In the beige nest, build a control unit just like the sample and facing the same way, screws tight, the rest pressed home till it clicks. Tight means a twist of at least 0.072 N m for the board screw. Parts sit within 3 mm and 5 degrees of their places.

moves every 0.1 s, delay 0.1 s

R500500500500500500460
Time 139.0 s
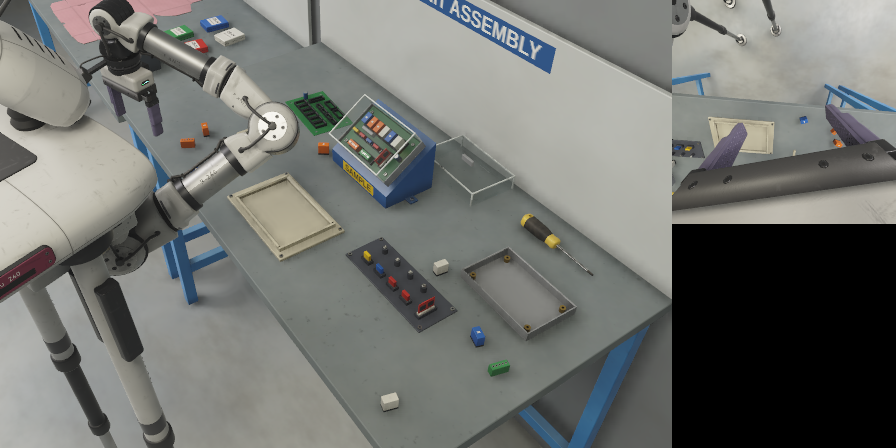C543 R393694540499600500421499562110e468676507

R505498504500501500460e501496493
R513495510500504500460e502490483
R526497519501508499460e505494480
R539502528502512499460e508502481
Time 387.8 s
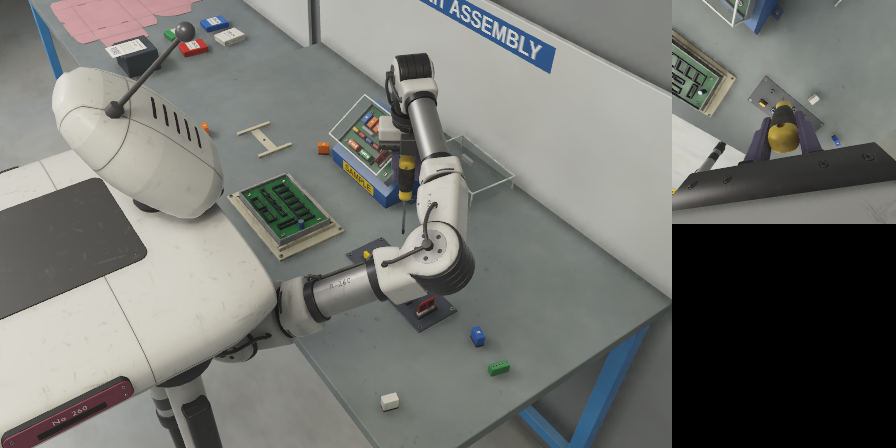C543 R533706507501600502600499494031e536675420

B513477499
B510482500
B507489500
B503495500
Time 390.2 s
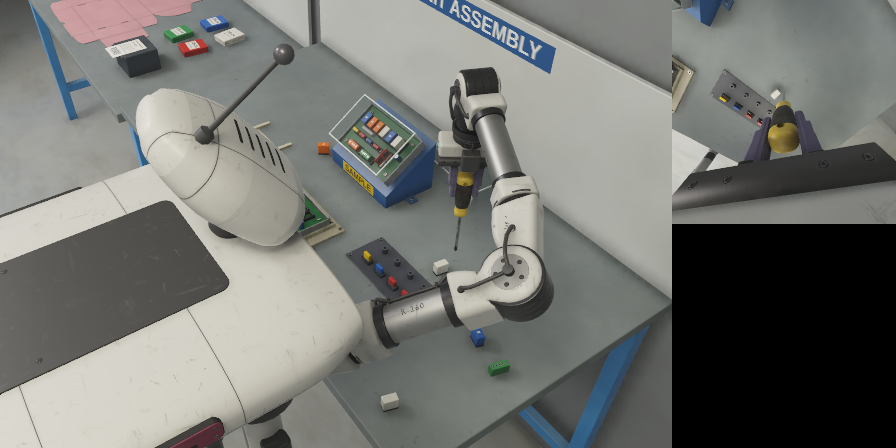C543 R558706495501600502600499494031e561675408

B506491500
B505491500
B505491500
B505491500
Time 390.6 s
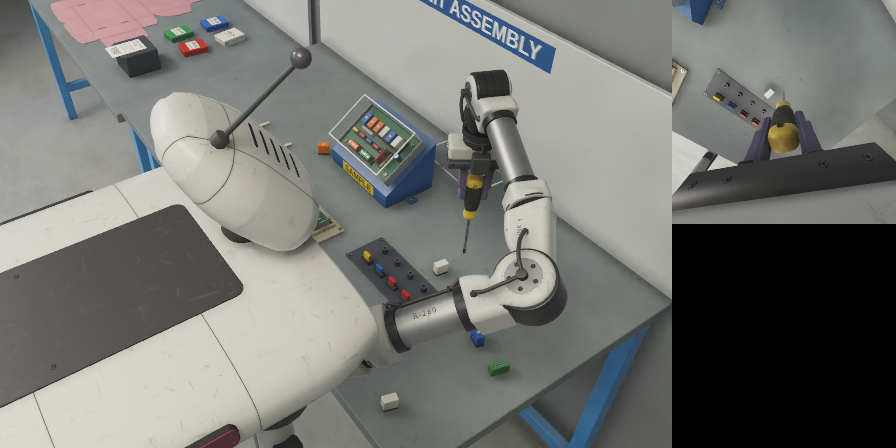C543 R562706493501600502600499494031e565675406

B505492500
B504493500
B504493500
B504494500
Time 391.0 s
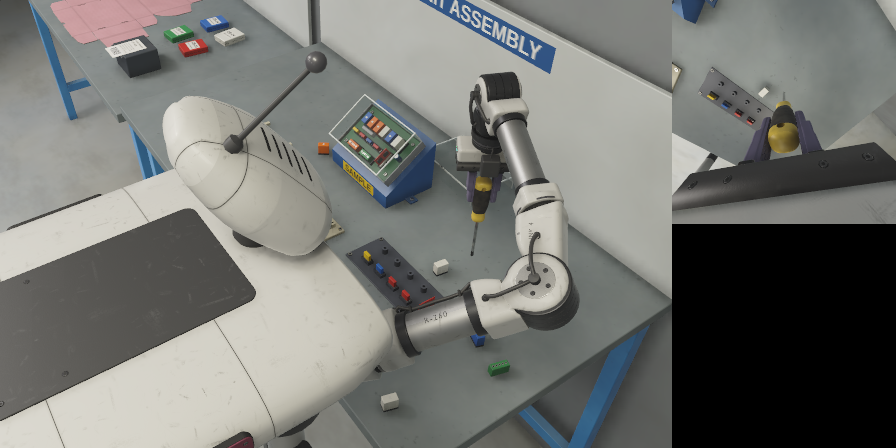C543 R565706491501600502600499494031e569675404

B503494500
B503495500
B503496500
B502497500
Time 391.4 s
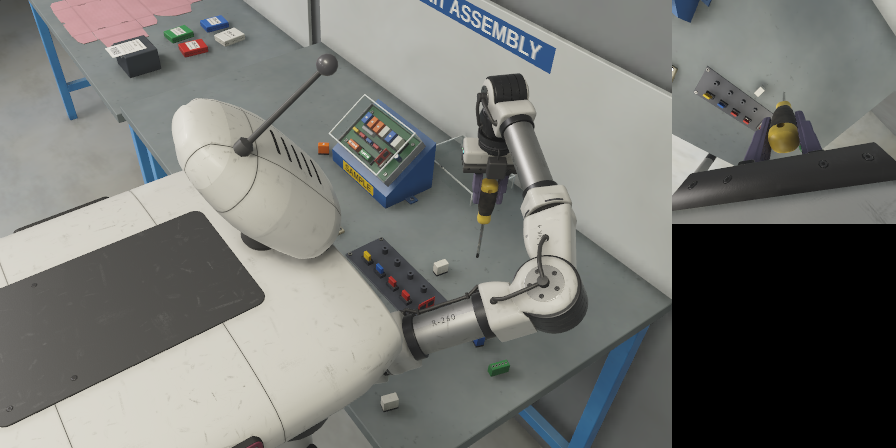C543 R568706490501600502600499494031e571675403

B501497500
hold
B501499500
hold
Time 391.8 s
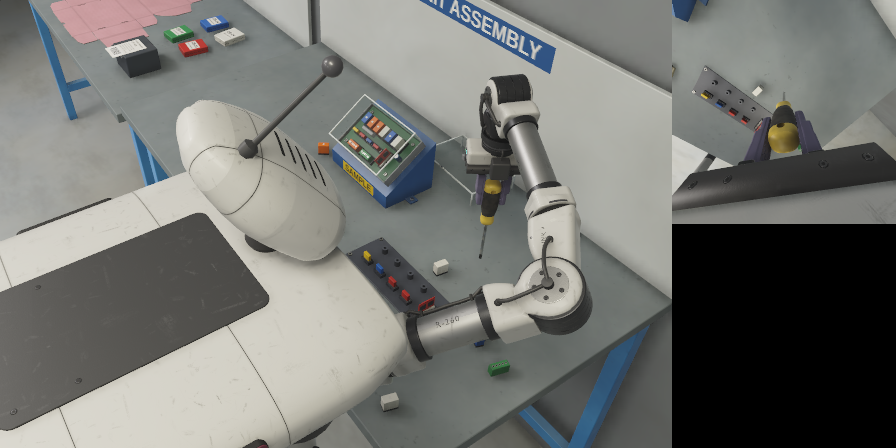C543 R569706489501600502600499494031e573675402

hold
hold
hold
hold
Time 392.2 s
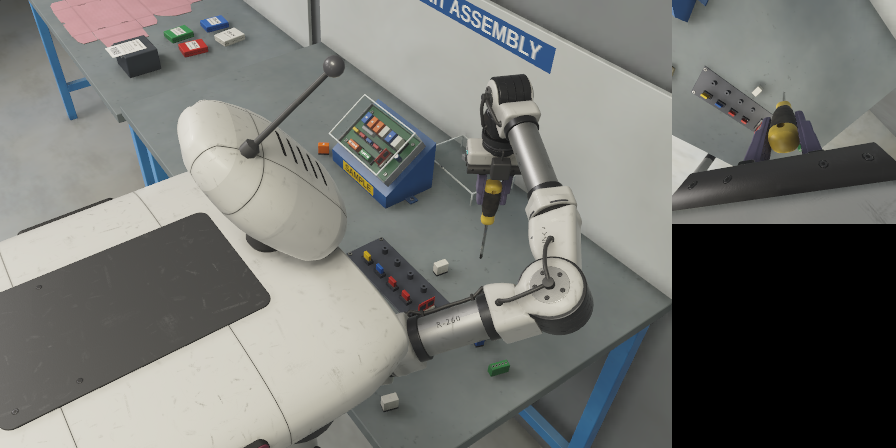C543 R569706490501600502600499494031e573675402

hold
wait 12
R506498503502508500500
R514497506503517499500
R523501509505528498500
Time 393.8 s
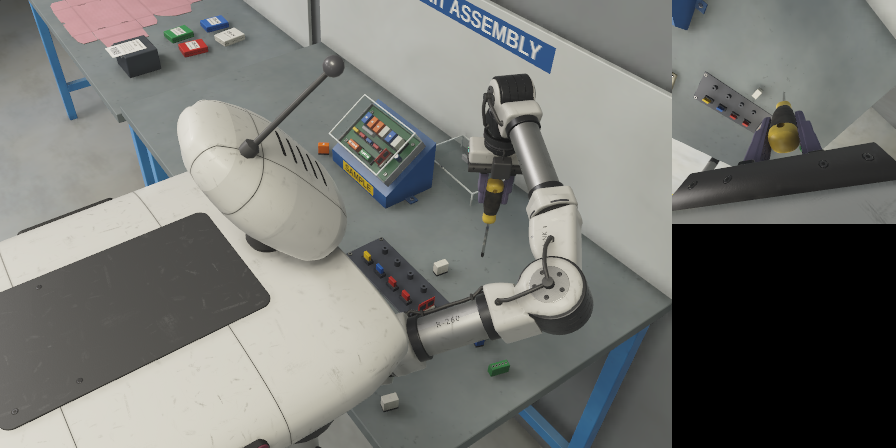C543 R571705490501600503599499486031e573674402

R530505512508537497500e499498498
R535508513509542496500e504507501
R537509514508544494500e503506506
R537509514507545493500e503507512
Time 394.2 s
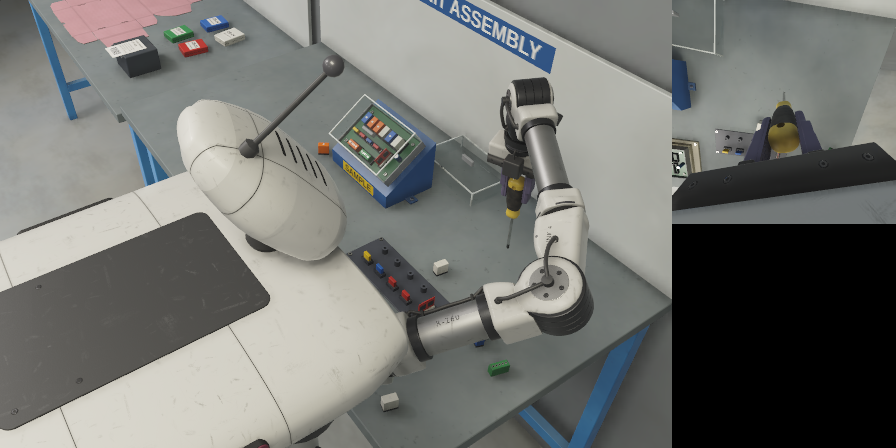C543 R584708495510599511576499435031e573674402

R537508512506545492500e502504517
R538509511504545491500e499499522
R538509510502545490500e496494528
R536509510501545489500
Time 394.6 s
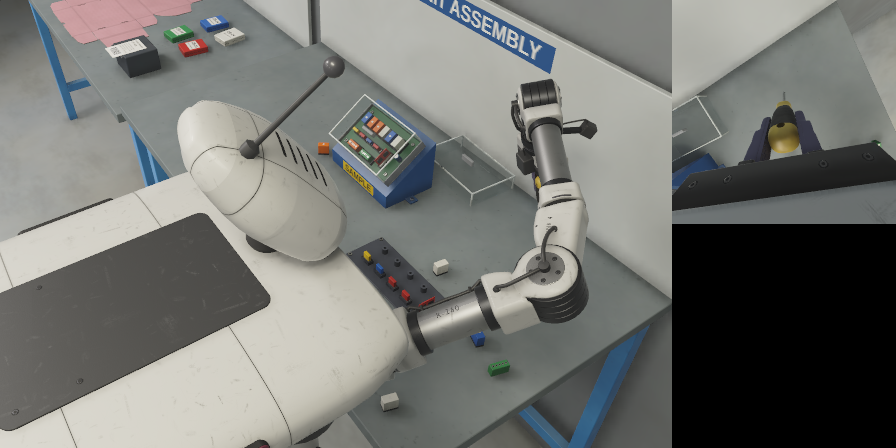C543 R601712501527596505519500402031e573676409

R535510509499545489500
R534513508498545490500
R531514507497544491500
R524516505496538492500
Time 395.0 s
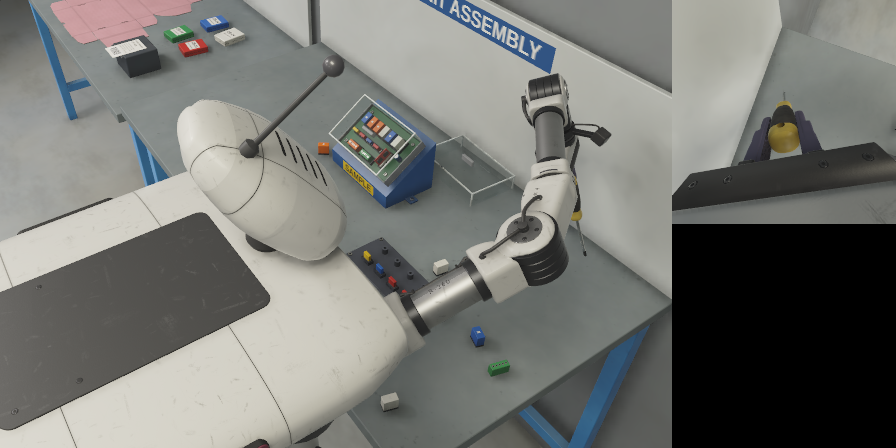C543 R616717504536592481453500412031e570675426

R516517504496530494500
R508514502497518496500
R503509501498507498500
R500504500
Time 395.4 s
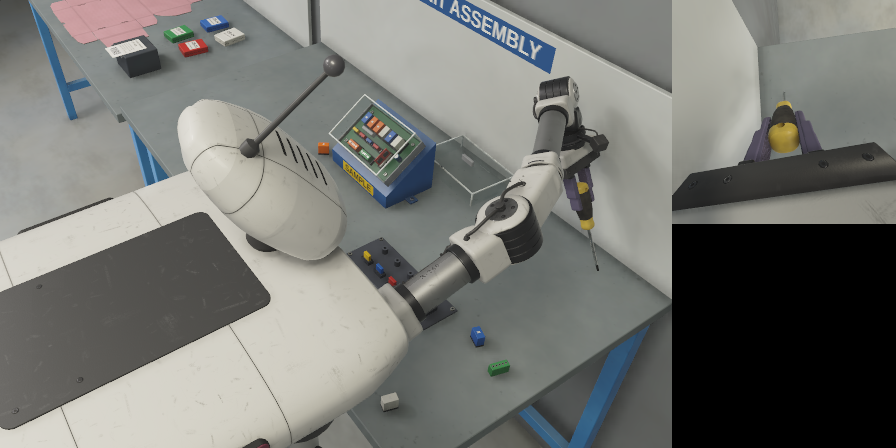C543 R622723506532588464424500435031e566683445

R500501500500500500500
hold
hold
R494507507502500503507
R487515515505500505500
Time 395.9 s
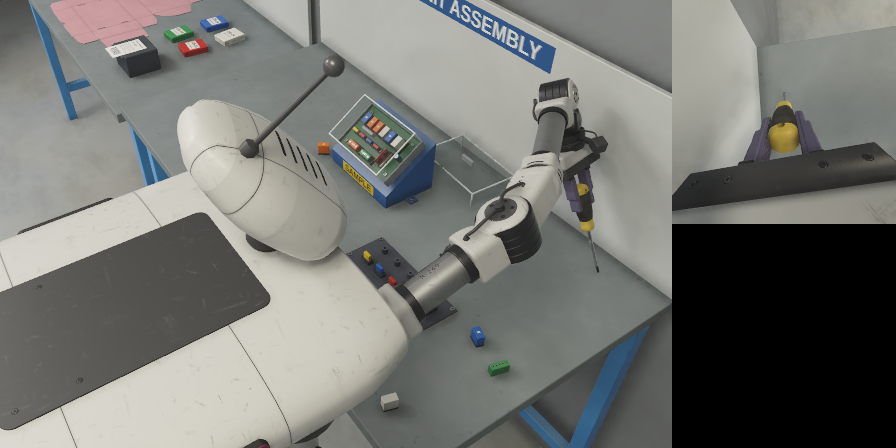C543 R622724506531588464424501435031e566683445

R483523521508500507500
R480531524511500510507
R481537523513500511500
R483539521513500511500
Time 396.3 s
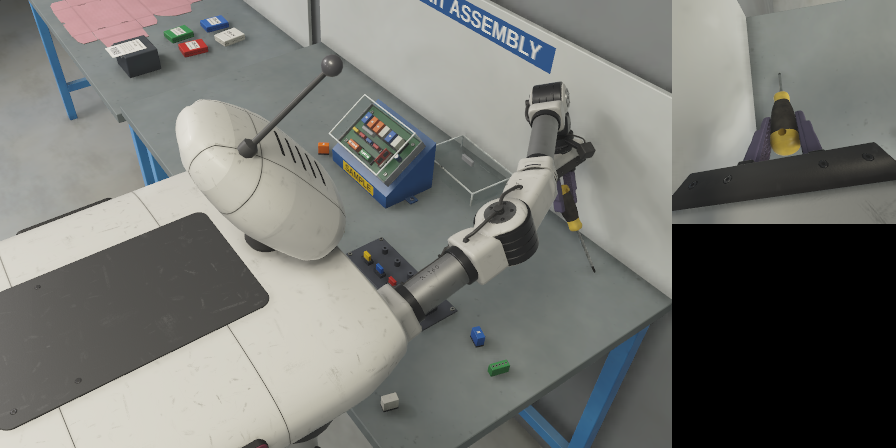C543 R615732514524593472424500435032e567687447

R484538518513500511500
R486538516512500510500
R490537513511500509500
R492534509510500509500
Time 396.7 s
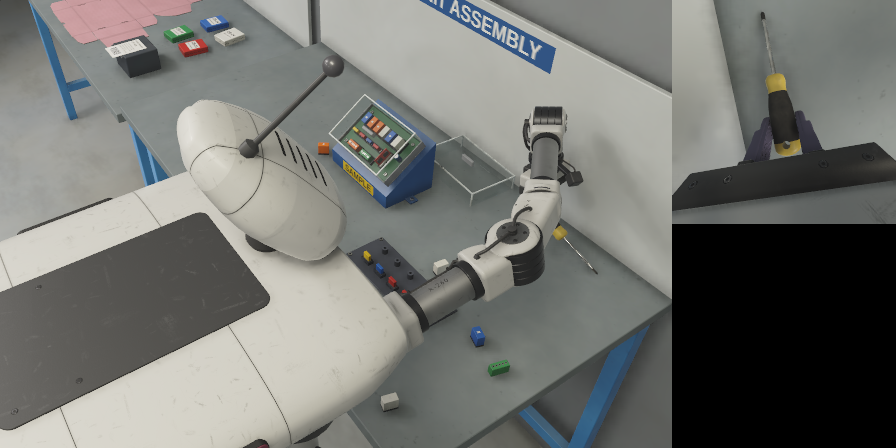C543 R608748522510599489424500435032e571696443

R495524505508500506500
R498514503505500503500
hold
hold
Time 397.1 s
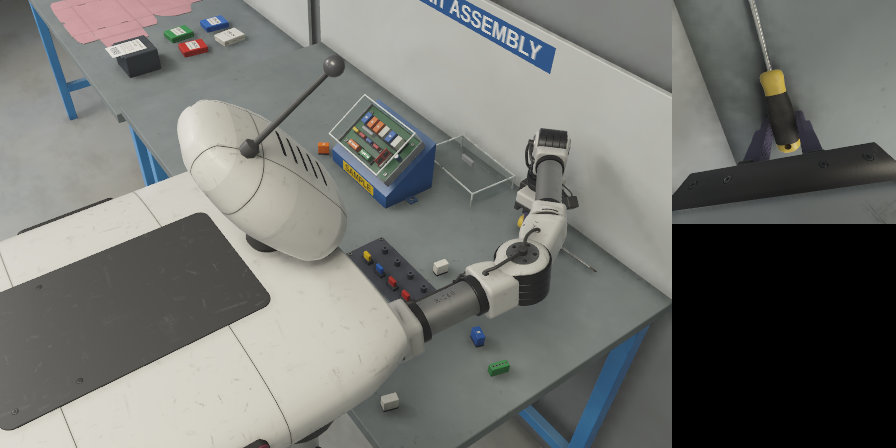C543 R606758524501600499424501436032e574703440

R500502500500500501490
R500500500500500501514
R500500501500500501510
hold
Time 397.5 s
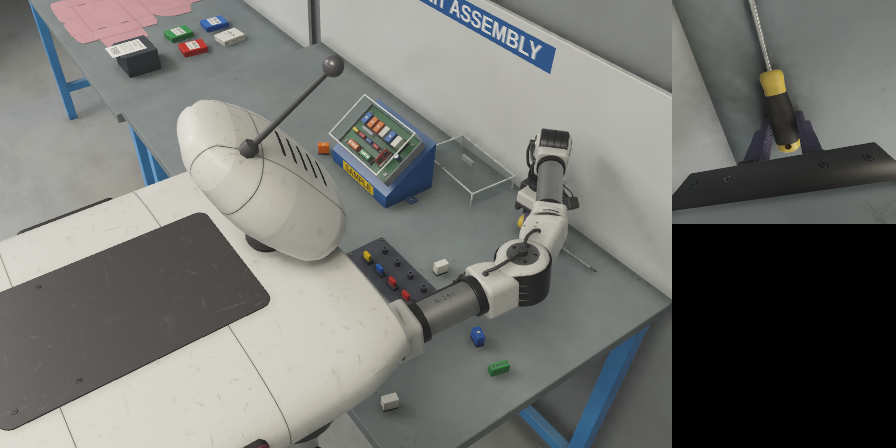C543 R606758524500600500423500436031e574703440

hold
hold
R500500499
R500498499
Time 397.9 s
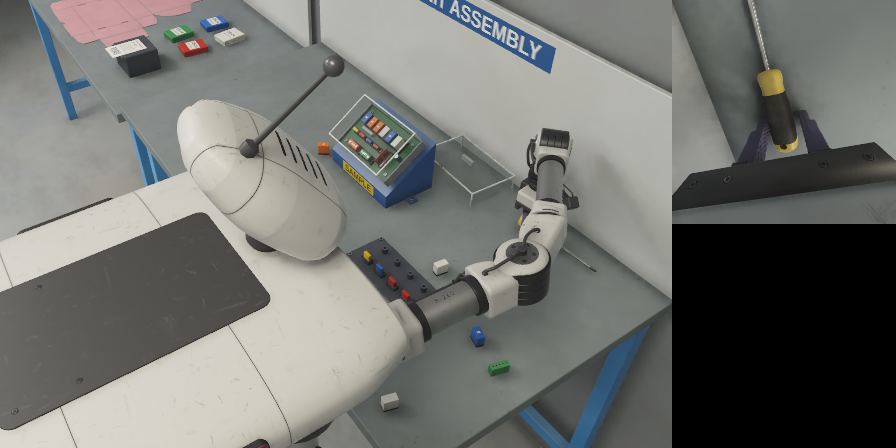C543 R606758525500600500423500436041e574703440

R500490500
R499479499500499500500
R494468490500493500500
R488462478500486500500
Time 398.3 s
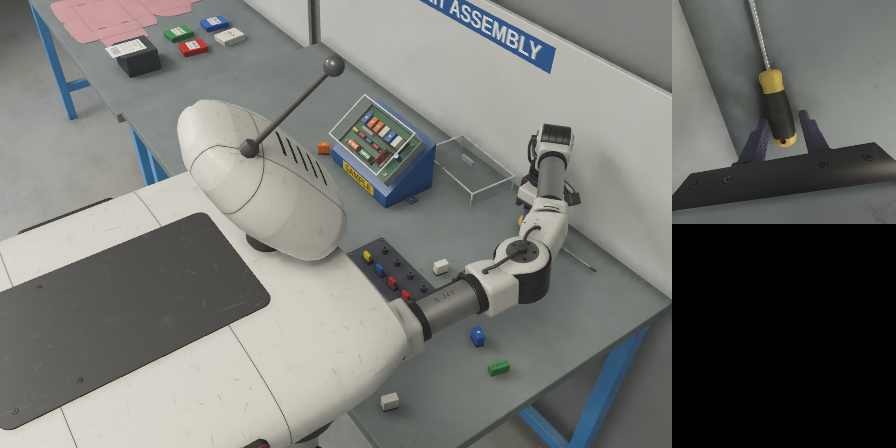C543 R606754524500600500424500435041e574701440

R479467462500480500500
R472476450500478500500
R468486443500477501500
R467492441499477501500
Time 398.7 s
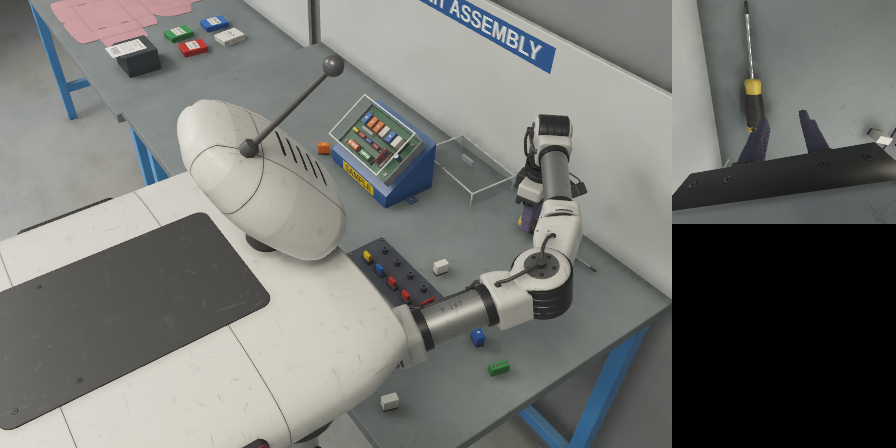C543 R598740509501600500443501418041e578693421

R466496441499476501500
R466498441499476501500
R466499440499477501500
R466499441499477501500
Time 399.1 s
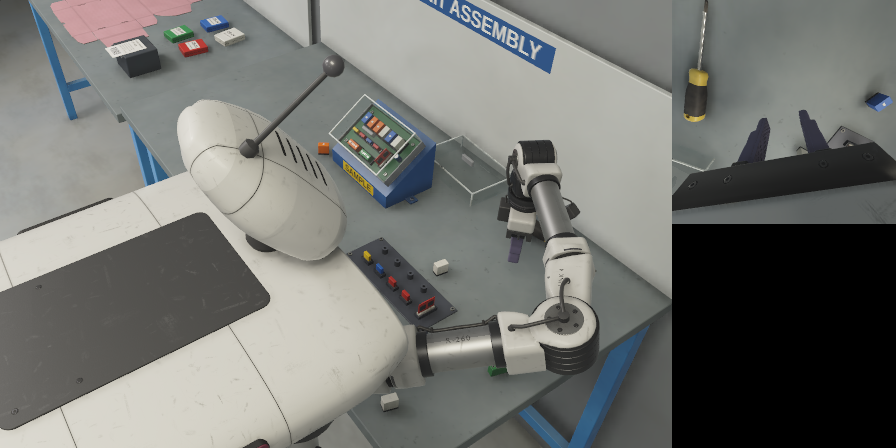C543 R584738484501600500475501403041e578690394

R466500441500476501500
R467504443500477501500
R471512450499479501500
R477519461499483501500
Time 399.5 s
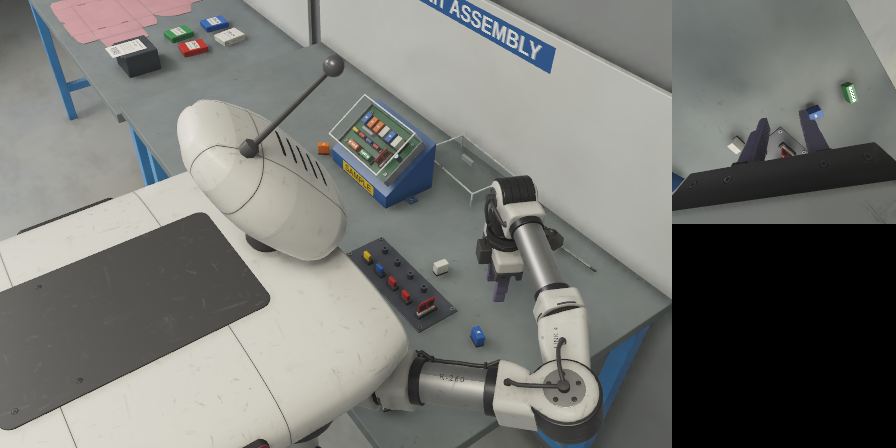C543 R570738459501600501509501400041e572693369

R486518477499489502500e492519479
R494513490499495501500
R499507498
hold
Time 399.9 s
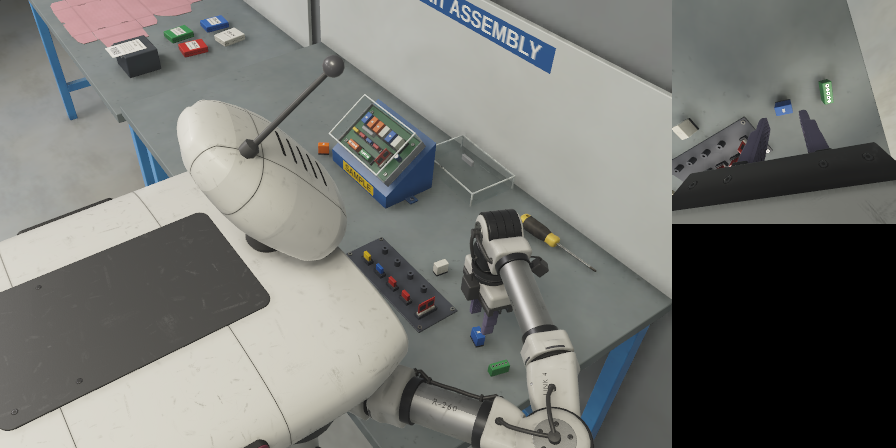C543 R564745448501600500526500404041e568700358

hold
hold
hold
R500512501500500501500
R500524501
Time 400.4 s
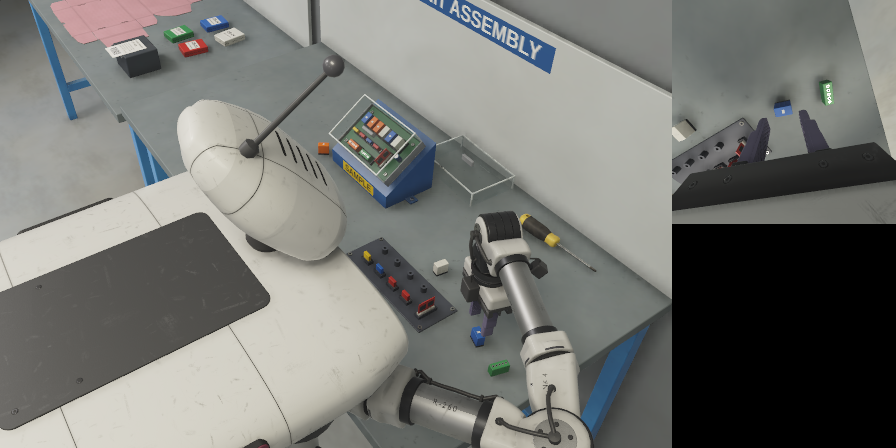C543 R564746448500600500526500404041e568700358

R500527501
R499522500501501500500
R499513500
R500506500500500500500
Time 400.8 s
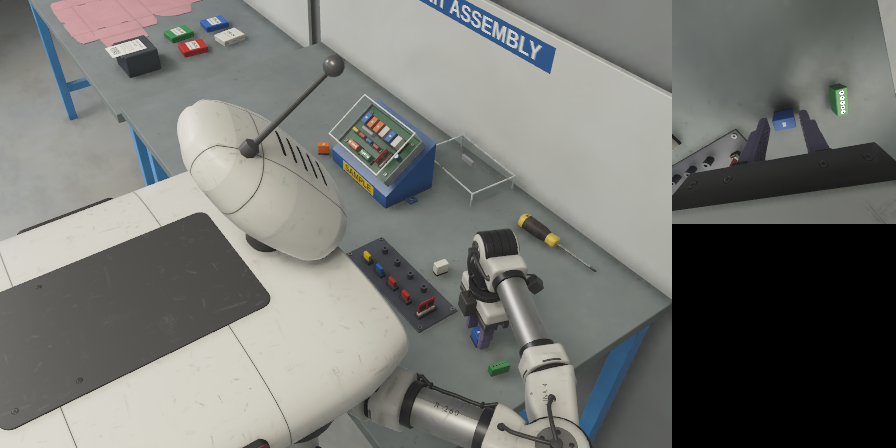C543 R563756448499600500526501403041e568705358

hold
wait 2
R500499500500500500460
R500500500500500500460
R500500500500500500460
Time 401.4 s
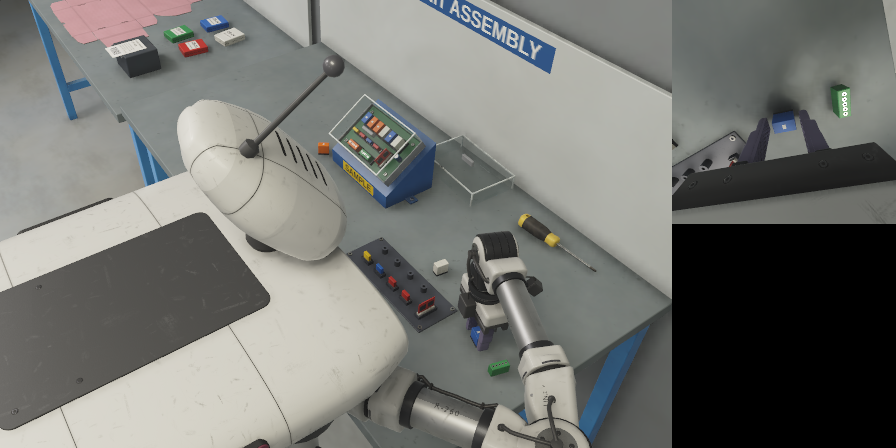C543 R564757448499600500526500403041e568706358

R500500500500500500461
hold
hold
R500498500
R500496500
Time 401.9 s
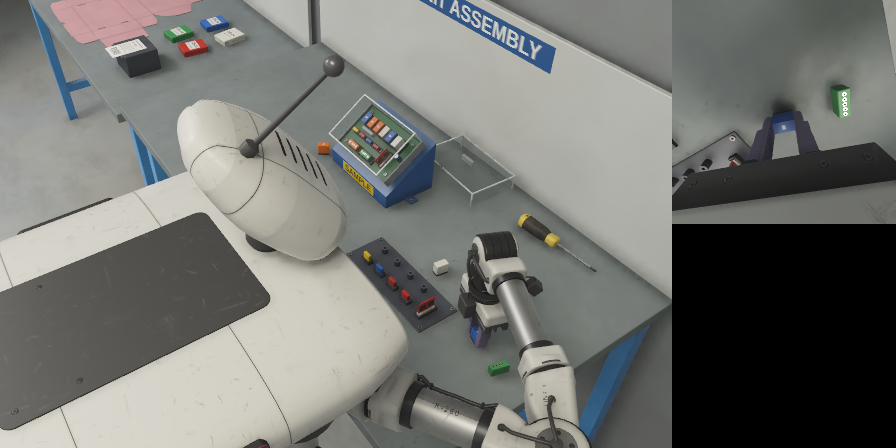C543 R564757448499600500526500403027e568706358

R499489502500498500500
R496480504500495500500
R488473514500490500500
R476471527500484500500e515484534
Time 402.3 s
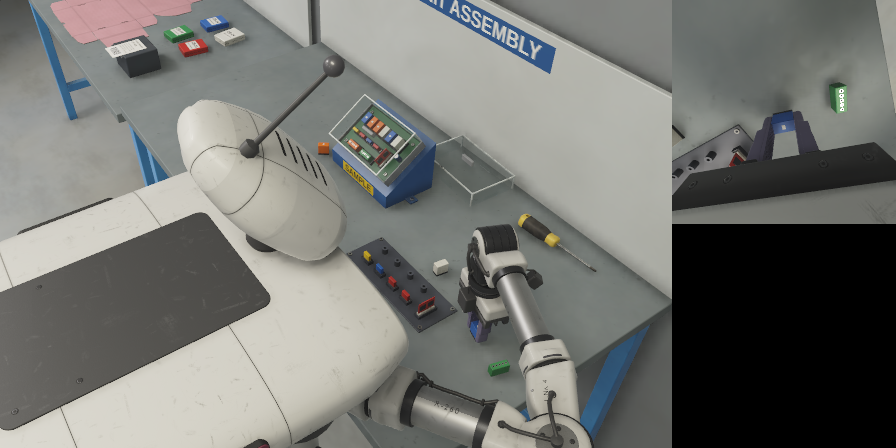C543 R563752449500600500529500404027e569703359

R465475538500479500500e520485551
R459482544500477500500e520485560
R457489547500477500500e517486566
R457493548500478501500e512489569
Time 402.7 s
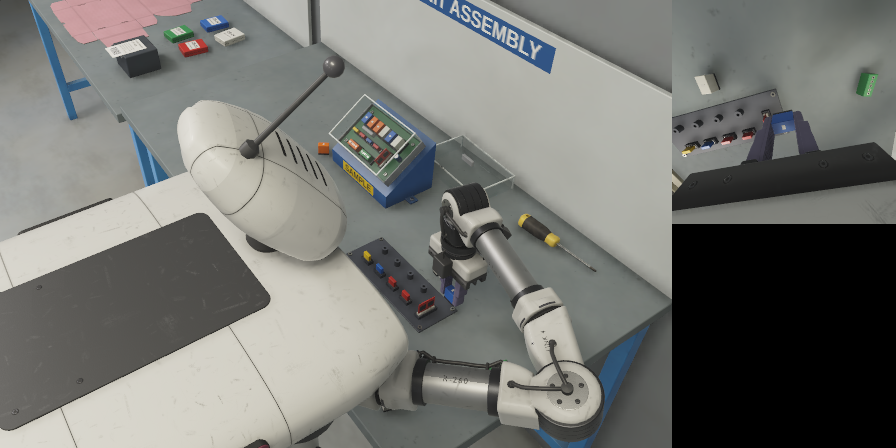C543 R549741464500600500555500417027e576696378

R457495548500478501500e507492570
R457496547501478500500e501494570
R457496547501478500500
R457496548501477500500
